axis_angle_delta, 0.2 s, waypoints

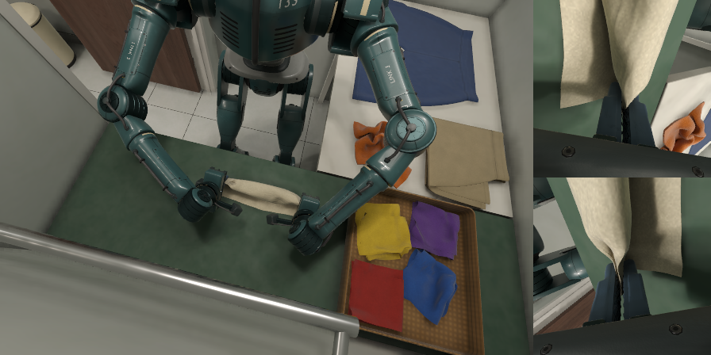R 395 -54 815, -62 8 -78, 78 -10 -62, 5. L 423 203 814, -62 8 -78, -78 10 62, 4. Base. Camera 638 89 1530, -36 -2 -93, -17 99 5

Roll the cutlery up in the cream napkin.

right position: 0.1 0.0 -0.3; rotation: 0.13 0.99 0.00 5.2; gripper: 0.5
left position: 0.2 0.0 -0.2; rotation: 0.19 0.98 0.00 5.9; gripper: 0.4
base: 0.0 0.0 0.0
